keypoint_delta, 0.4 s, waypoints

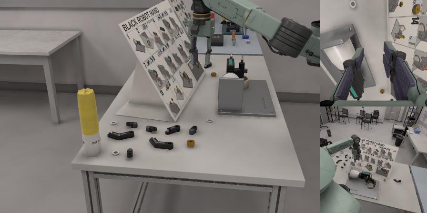R 143 407 1276, 1 100 1, -91 0 42, 38. Base. Camera 609, -1 43 90, 100 2 0

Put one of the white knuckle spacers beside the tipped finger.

R528614386496500500496499499
